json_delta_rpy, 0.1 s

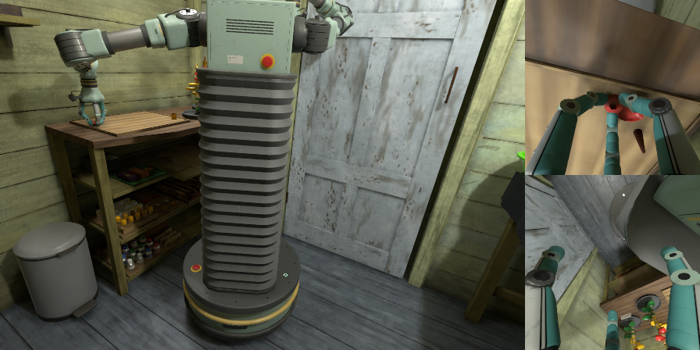R 238 -137 1171, 0 0 -100, 0 100 0, 142, tips 0 -82 147, 71 41 147, -71 41 147. L 133 678 825, 1 0 -100, -29 96 0, 21, tips 0 19 146, 14 -8 146, -17 -10 146. Base. Camera -1017 -82 1117, 92 1 -39, 4 -100 6

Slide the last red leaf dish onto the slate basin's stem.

{"left": {"position": {"x": 0.1, "y": 0.2, "z": 10.6}, "grip": 0.04}}
